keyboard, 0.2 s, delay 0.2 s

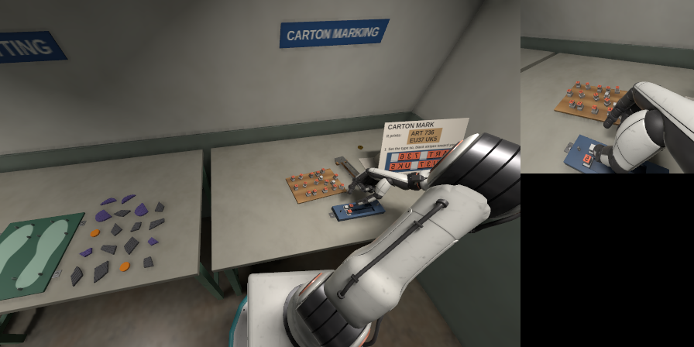R 406 643 457, -55 82 -18, -26 4 96, 21, tips 21 37 176, 22 96 178, 9 62 105, -14 57 94, -31 55 84. Base. Camera 729, 0 74 67, 100 0 0

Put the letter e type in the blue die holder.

> a3 r3 w21 i5 q11 l6 z5
